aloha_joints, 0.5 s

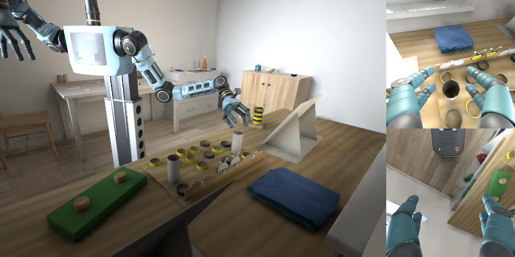R joints 130 1 -114 67 -45 88 146, 474 29 425, 0 0 -100, 0 100 0, 112, tips 19 -66 131, 19 66 131, -19 66 131, -19 -66 131. L joints -21 16 98 89 58 -71 40, 81 759 158, 57 54 -62, 69 -73 0, 57, tips 19 36 131, 19 -37 131, -19 -37 131, -19 37 131. Torso joints 741. Base. Camera 959 823 478, -88 -28 -39, -32 95 3
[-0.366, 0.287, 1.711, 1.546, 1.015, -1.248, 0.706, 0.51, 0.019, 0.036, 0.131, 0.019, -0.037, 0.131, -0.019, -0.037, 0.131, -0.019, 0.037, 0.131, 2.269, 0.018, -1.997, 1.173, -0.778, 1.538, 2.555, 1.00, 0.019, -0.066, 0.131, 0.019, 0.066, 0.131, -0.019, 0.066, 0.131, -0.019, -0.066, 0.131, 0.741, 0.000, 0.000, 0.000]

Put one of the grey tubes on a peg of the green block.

[-0.356, 0.274, 1.702, 1.525, 1.016, -1.225, 0.678, 0.50, 0.019, 0.036, 0.131, 0.019, -0.036, 0.132, -0.019, -0.036, 0.132, -0.019, 0.036, 0.132, 2.269, 0.018, -1.997, 1.173, -0.778, 1.538, 2.555, 1.00, 0.019, -0.066, 0.131, 0.019, 0.066, 0.131, -0.019, 0.066, 0.131, -0.019, -0.066, 0.131, 0.741, 0.000, 0.000, 0.000]
